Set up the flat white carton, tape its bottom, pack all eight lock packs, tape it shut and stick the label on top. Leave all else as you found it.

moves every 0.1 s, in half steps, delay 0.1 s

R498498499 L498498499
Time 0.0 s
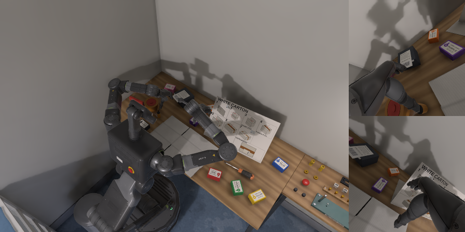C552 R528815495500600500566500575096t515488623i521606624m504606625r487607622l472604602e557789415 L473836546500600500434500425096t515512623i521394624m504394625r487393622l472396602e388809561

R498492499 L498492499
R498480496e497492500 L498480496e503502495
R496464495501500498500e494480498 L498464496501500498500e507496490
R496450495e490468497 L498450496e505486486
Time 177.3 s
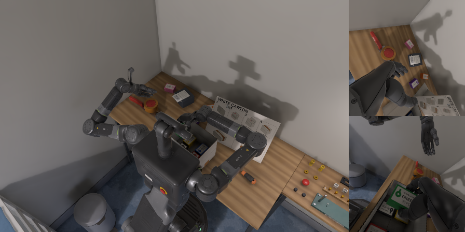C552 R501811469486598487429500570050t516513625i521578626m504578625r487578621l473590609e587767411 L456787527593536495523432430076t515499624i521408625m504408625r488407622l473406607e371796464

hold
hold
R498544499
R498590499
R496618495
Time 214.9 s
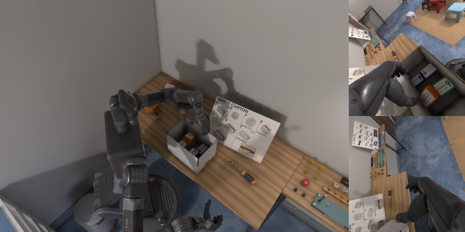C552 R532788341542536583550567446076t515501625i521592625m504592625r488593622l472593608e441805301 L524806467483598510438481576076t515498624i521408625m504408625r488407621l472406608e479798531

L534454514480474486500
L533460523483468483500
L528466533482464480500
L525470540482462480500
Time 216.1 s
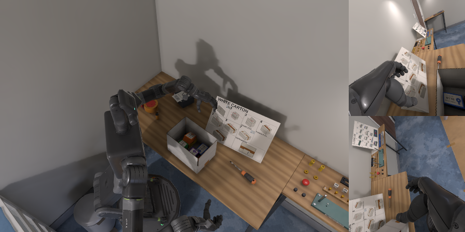C552 R532788341542536583550567446076t515501625i521592625m504592625r488593622l472593608e441805301 L538796495521595479404524511076t515498624i521408625m504408625r488407621l472406608e457807545

L488548619490456503500
L486548613492460504500
L482550608494464508500
L480550604496468509500
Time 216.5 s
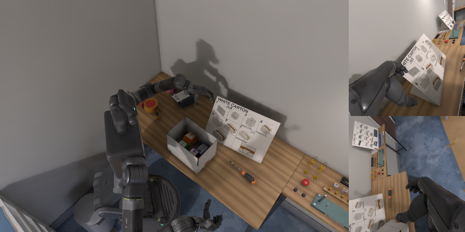C552 R531788341542536583550567446076t515501625i521592625m504592625r488593622l472593608e440805301 L535805520527594480405523477076t515498624i521408625m504408625r488407621l472406608e438810552

L476552606496468512500
L471556609498468513500
L462560618498466516500
L453562624498464516500
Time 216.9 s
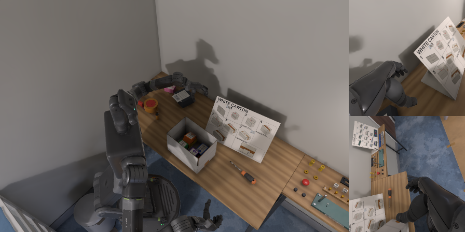C552 R531788341542536583550567446076t515501625i521592625m504592625r488593622l472593608e440805301 L530816541524596483411514456076t515498624i521408625m504408625r488407621l472406608e426808555

L444564630499464519500
L437564632499462522500
L430562632499462522500
L423560632499462522500
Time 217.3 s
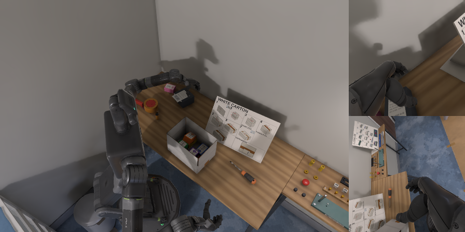C552 R531787341542536583550567446076t515501625i521592625m504592625r488593622l472593608e440805301 L520827562517598486421504438076t515498624i521408625m504408625r488407621l472406608e418805557

L418554625499464522500
L413548618499466522500
L413540608500468520500
L413536605500470520500
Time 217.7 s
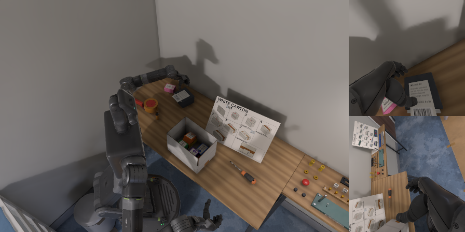C552 R531787341542536583550567446076t515501625i521592625m504592625r488593622l472593608e440805301 L501839589505599487441493420076t515498624i521408625m504408625r488407621l472406608e408800558

L412534602500470520500
L417532595500472517500
L445522564501480513500
hold
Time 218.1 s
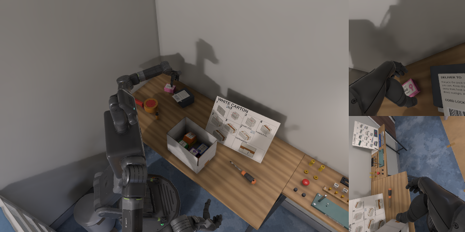C552 R531787341542536583550567446076t515501625i521592625m504592625r488593622l472593608e440805301 L484845609496599487459486410076t515498624i521408625m504408625r488407621l472406608e405798559

hold
hold
hold
hold
